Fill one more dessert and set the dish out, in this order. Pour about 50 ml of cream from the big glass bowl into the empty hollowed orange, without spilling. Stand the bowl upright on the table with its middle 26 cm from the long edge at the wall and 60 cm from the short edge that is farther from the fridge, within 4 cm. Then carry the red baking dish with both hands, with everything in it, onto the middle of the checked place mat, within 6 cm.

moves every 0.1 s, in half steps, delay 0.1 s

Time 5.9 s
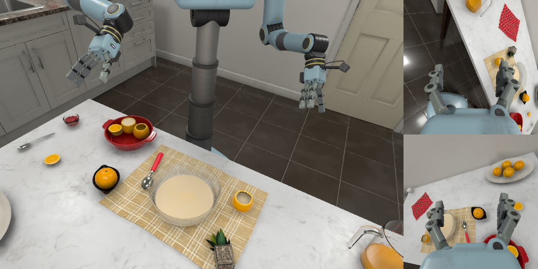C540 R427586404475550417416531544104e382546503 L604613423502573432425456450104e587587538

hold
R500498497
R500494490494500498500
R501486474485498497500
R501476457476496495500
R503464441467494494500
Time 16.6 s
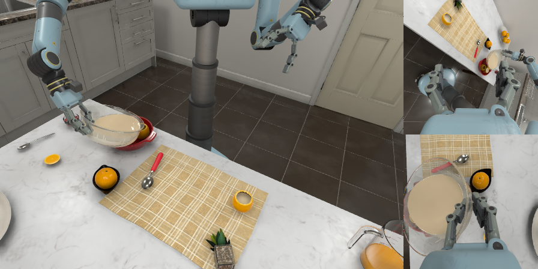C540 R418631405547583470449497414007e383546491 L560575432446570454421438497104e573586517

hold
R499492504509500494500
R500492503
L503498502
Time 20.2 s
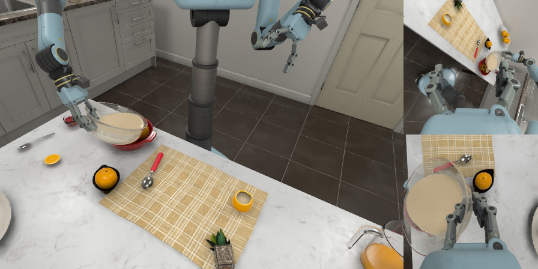C540 R421630408544584468449494414007e381542493 L560575432446570454421438497104e574586517

hold
R503492507
hold
hold
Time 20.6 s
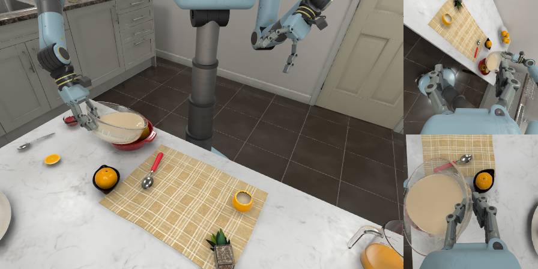C540 R421630409544584467449493414007e380541493 L560575432446570454421438497104e574586517

hold
hold
R502490504
R504490505
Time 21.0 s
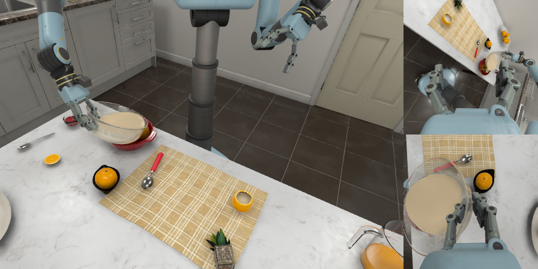C540 R421630409544584467449493414007e380541493 L560575432446570454421438497104e574586517

R505490506
hold
hold
R499492504
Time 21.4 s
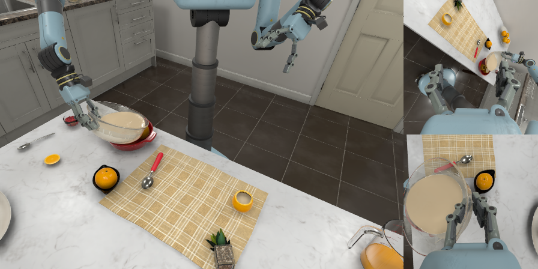C540 R422629409544584467449493414007e380540493 L560575432446570454421438497104e574586517

hold
hold
hold
hold
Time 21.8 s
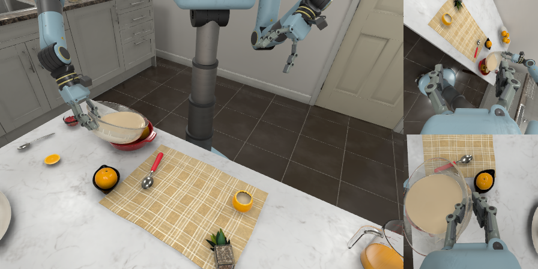C540 R422630409544584467449493414007e380540493 L560575432446570454421438497104e574586517

hold
hold
hold
hold
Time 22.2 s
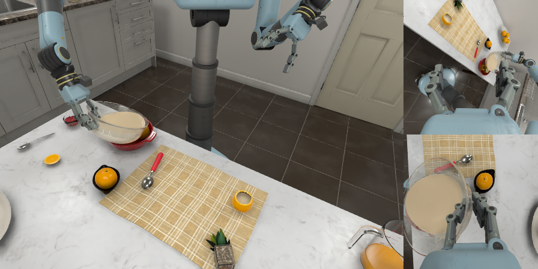C540 R422630409544584467449493414007e380540493 L560575432446570454421438497104e574586517

hold
hold
hold
hold
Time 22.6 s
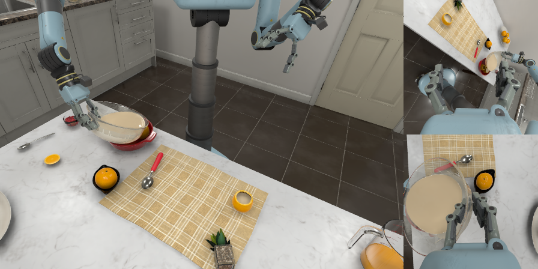C540 R422630409544584467449493414007e380540493 L560575432446570454421438497104e574586517

hold
R502492504505500496500
R502490504
R502490504504500498500
